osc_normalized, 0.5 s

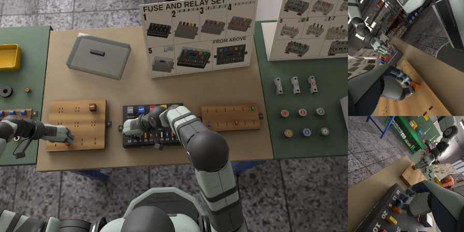R 408 71 918, -1 2 -100, 5 100 2, 7, tips 12 31 104, 20 50 105, 6 51 105, -9 36 47. L 401 327 904, -1 -4 -100, -1 100 -4, 5, tips 13 -31 104, 20 -48 105, 6 -48 105, -8 -34 54. Base. Camera 159 -68 1897, 31 -1 -95, -4 -100 -1

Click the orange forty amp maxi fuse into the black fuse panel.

[0.008, -0.111, 0.172, 0.006, 0.000, 0.007, 0.61, 0.000, -0.028, 0.001, 0.000, 0.011, 0.000, -0.006, 0.015, 0.005, 0.006, -0.013, 0.035, 0.001, -0.004, 0.160, 0.000, 0.000, 0.000, 0.99, -0.003, -0.006, -0.002, 0.000, 0.013, -0.008, -0.003, 0.008, -0.003, 0.000, 0.000, -0.015, 0.000, 0.000, 0.000]
